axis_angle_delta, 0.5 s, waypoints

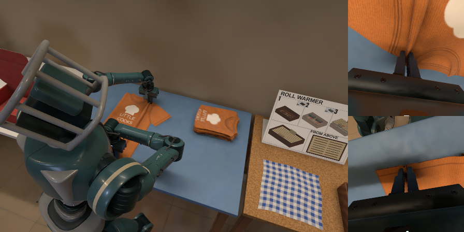R 228 99 815, -8 -2 -100, -38 92 1, 8. L 631 254 815, 11 4 -99, -37 93 -1, 6. Base. Camera -97 -515 1808, 54 42 -73, 65 -76 4

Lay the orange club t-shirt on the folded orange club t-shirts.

right position: -0.3 0.4 1.5; rotation: 0.77 0.64 0.00 1.5; gripper: 0.2
left position: -0.1 0.6 1.6; rotation: 0.89 0.45 0.00 1.7; gripper: 0.1
base: 0.0 0.0 0.0
